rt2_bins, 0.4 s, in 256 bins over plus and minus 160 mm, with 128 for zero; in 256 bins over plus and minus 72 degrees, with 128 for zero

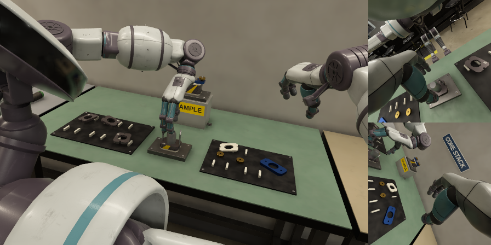R 717 -421 1143, 55 -14 -82, 66 68 32, 68, tips 21 14 153, 34 102 155, 9 102 155. L 727 -36 977, -2 -2 -100, 100 8 -2, 79, tips 22 -8 154, 30 -108 155, 6 -107 155. Base. Camera -98 -341 1412, 86 27 -44, 34 -94 9

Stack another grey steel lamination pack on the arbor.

0 128 128 128 128 128 128 108 128 128 128 128 128 128 128 128 128 118 180 139 128 129 134 86 128 128 128 128 128 128 128 128 128 128 128 128
